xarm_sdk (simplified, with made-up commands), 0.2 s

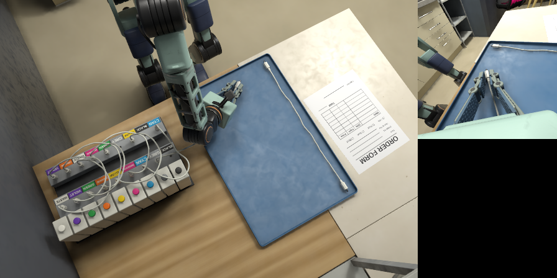R 436 76 25, -45 69 -57, 84 54 0, 12. Base. Camera 827 -225 1160, -23 12 -96, 45 89 0
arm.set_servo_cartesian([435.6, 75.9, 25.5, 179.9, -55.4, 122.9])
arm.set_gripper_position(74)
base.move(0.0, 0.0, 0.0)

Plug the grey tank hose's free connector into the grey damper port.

arm.set_servo_cartesian([435.1, 75.0, 43.5, 179.4, -55.0, 123.8])
arm.set_gripper_position(0)
base.move(0.0, 0.1, 0.0)
